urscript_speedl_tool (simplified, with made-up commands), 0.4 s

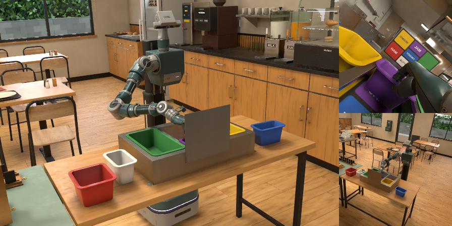R 91 644 1591, 32 85 -43, 59 -53 -61, 0, tips 15 39 124, 21 54 126, 5 53 125, -12 49 122, -28 49 109. Base. Camera 756, -1 31 95, 100 4 0

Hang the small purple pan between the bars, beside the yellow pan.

speedl(in_tool([-0.002, -0.003, 0.005, 0.00, 0.03, -0.01]), a=5)
rq_move(255)
set_thumb([0.010, -0.044, 0.015])
set_index([0.003, 0.039, 0.015])
set_middle([0.000, 0.005, 0.001])
set_ring([-0.001, 0.015, 0.008])
set_little([-0.003, 0.006, -0.001])
set_base([0.000, 0.000, 0.000])
